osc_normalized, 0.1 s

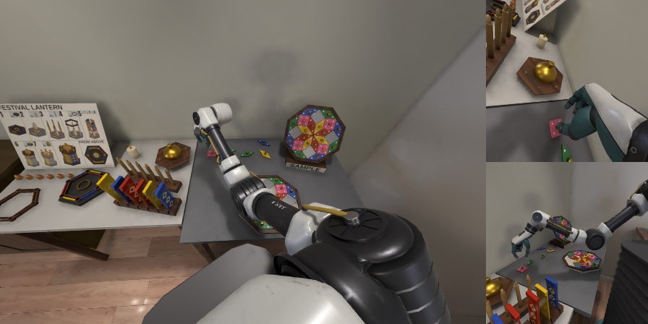R 649 -213 902, 3 1 -100, 93 36 3, 18, tips 15 24 125, 15 70 125, 6 44 74, -10 40 66, -22 39 59. Base. Camera 79 -47 1435, 53 -37 -76, -55 -84 2

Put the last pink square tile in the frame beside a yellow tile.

[0.022, -0.038, -0.056, 0.002, 0.002, -0.096, 0.65, 0.000, 0.000, 0.000, 0.000, 0.000, 0.000, 0.000, 0.000, 0.000, 0.000, 0.000, 0.000, 0.000, 0.000, 0.000, 0.000, 0.000, 0.000]
